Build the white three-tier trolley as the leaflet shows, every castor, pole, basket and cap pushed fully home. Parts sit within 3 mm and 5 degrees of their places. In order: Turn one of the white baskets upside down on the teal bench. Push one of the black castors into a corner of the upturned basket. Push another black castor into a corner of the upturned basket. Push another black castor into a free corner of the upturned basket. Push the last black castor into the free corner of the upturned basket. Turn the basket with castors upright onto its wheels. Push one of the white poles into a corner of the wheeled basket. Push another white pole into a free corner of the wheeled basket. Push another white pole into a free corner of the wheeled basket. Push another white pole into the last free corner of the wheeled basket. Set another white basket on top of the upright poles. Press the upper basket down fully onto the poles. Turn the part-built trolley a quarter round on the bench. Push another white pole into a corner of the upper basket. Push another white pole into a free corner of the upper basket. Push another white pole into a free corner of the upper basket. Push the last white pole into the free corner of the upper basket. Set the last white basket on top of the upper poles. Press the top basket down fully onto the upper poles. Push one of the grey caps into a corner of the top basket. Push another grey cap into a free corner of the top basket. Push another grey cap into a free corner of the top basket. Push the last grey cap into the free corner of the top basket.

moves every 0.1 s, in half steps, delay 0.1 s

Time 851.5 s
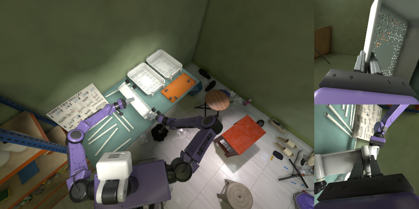C564 R475762356409512541477406476036e571689311 L446754388589508545493600497015e372705296

hold
hold
hold
R501498498
R512498494
R525496488
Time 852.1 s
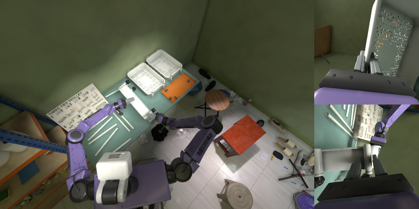C564 R475762356410513541476406476036e571689311 L446754388589507545494600496015e372705296

R549492479
R568490470
R576488465
R570490466e553492439
R547492475
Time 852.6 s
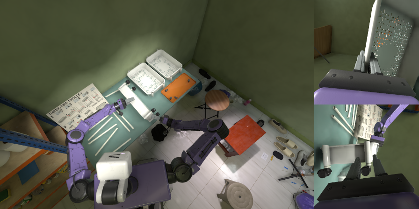C564 R484761353410513541475406476036e578687305 L446754388589507545494600496015e372705296

hold
hold
hold
hold
hold
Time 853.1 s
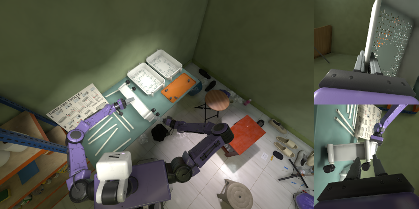C564 R489760350410513541476406476036e582686299 L446754388589507545494600496015e372705296

R507510490501504498500
R511524478501508498500
R521550456501514498500
R529572435503520500500
R536592418503520500500
